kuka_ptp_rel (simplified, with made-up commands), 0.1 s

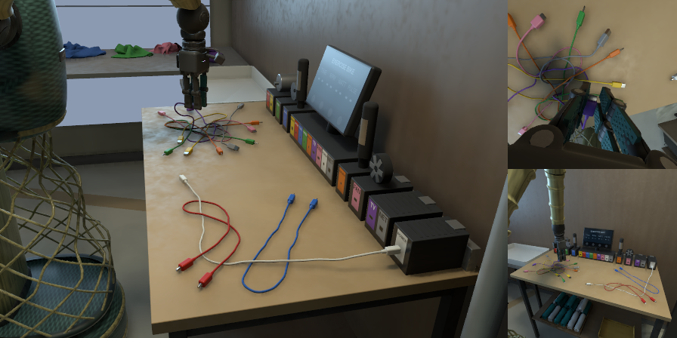R joints 147 10 19 126 -39 -30 77, 578 -126 133, 0 0 -100, -51 -86 0, 19. Torso joints 660. Base. Camera 564 -1401 523, 13 89 -43, 99 -13 2

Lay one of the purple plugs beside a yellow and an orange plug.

PTP_REL {A1 0.09, A2 -0.94, A3 -2.73, A4 0.15, A5 3.28, A6 1.78, A7 5.03}
GRIP(0.0)
